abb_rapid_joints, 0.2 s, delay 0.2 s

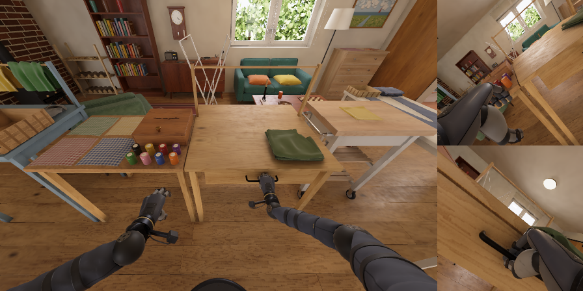R joints 37 29 -85 52 -73 -49 148, 658 -246 709, 75 0 -66, 66 0 75, 0, tips 14 40 123, 21 47 124, 5 44 122, -12 49 120, -27 52 109. L joints -2 56 -44 136 -24 -63 76, 418 211 865, 42 0 -91, -91 0 -42, 62, tips 15 -8 125, 21 -85 126, 4 -85 125, -13 -86 122, -28 -88 110. Torso joints 718. Base. Head 0 41. Camera 134 -1 1437, 75 0 -66, 0 -100 0
T_ROB_R: MoveAbsJ [36.9,28.7,-84.7,52.4,-72.6,-48.7,147.7], vmax, fine, tool0;
T_ROB_R: g_MoveTo 0.0;
T_ROB_R: Set_thumb [14.2,40.3,123.3];
T_ROB_R: Set_index [21.0,46.8,124.4];
T_ROB_R: Set_middle [4.7,44.1,121.8];
T_ROB_R: Set_ring [-11.9,49.3,119.8];
T_ROB_R: Set_little [-27.1,52.2,108.5];
T_ROB_L: MoveAbsJ [-2.5,55.6,-44.0,135.7,-24.4,-62.9,75.7], vmax, fine, tool0;
T_ROB_L: g_MoveTo 62.0;
T_ROB_L: Set_thumb [15.2,-8.3,124.6];
T_ROB_L: Set_index [20.9,-85.3,125.6];
T_ROB_L: Set_middle [3.8,-85.3,125.2];
T_ROB_L: Set_ring [-12.8,-85.5,121.6];
T_ROB_L: Set_little [-27.6,-87.7,109.6];
Set_torso [717.8];
Set_base [0.0,0.0,0.0];
Set_head [0.0,41.4];

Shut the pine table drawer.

T_ROB_R: MoveAbsJ [35.9,31.0,-83.8,57.0,-71.0,-49.1,144.8], vmax, fine, tool0;
T_ROB_R: g_MoveTo 31.9;
T_ROB_R: Set_thumb [15.2,21.6,124.2];
T_ROB_R: Set_index [21.9,68.7,125.8];
T_ROB_R: Set_middle [4.3,69.0,124.6];
T_ROB_R: Set_ring [-12.7,70.5,121.6];
T_ROB_R: Set_little [-27.7,71.4,109.5];
T_ROB_L: MoveAbsJ [-2.3,55.5,-44.0,135.5,-24.2,-62.8,75.6], vmax, fine, tool0;
T_ROB_L: g_MoveTo 62.3;
T_ROB_L: Set_thumb [15.2,-7.5,124.2];
T_ROB_L: Set_middle [3.7,-85.5,125.0];
T_ROB_L: Set_ring [-12.8,-86.0,122.1];
T_ROB_L: Set_little [-27.5,-87.8,109.6];
Set_base [0.2,0.0,0.0];
